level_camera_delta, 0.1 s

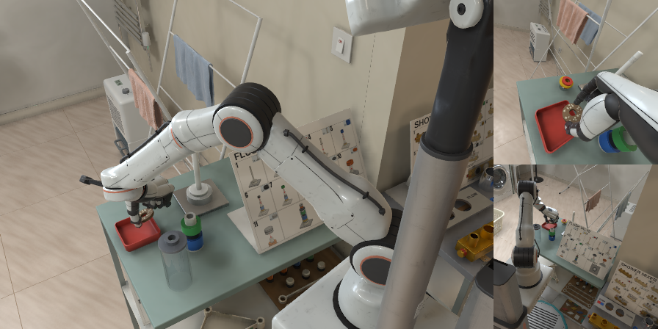R -325 959 987, -15 99 7, 34 -2 94, 29, tips 21 32 177, 21 102 178, 9 64 90, -14 60 80, -31 59 73. Base. Camera 1035, -2 62 78, 100 3 0

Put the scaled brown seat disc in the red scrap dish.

R479514489500500500485t501515497i501485497m500500501r500500500l500500500 B500500500
